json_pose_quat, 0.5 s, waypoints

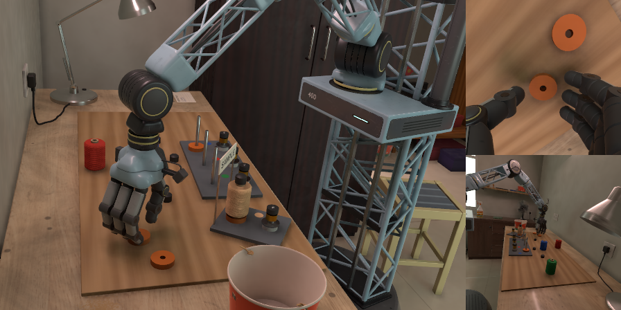R 824 188 54, 2 1 -100, 88 47 2, 55, tips 0 -40 176, 30 38 178, 0 38 178, -30 38 178. Camera 1171 1009 623, -52 -75 -41, -85 52 11
{"arm": {"position": [0.824, 0.188, 0.054], "rotation": [0.006, 0.513, 0.859, 0.006], "gripper": 0.055, "thumb": [0.000, -0.040, 0.176], "index": [0.030, 0.038, 0.178], "middle": [0.000, 0.038, 0.178], "ring": [-0.030, 0.038, 0.178]}}

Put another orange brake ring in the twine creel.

{"arm": {"position": [0.822, 0.188, 0.033], "rotation": [0.006, 0.513, 0.859, 0.007], "thumb": [0.000, -0.038, 0.176], "index": [0.030, 0.037, 0.178], "middle": [0.000, 0.037, 0.178], "ring": [-0.030, 0.037, 0.178]}}
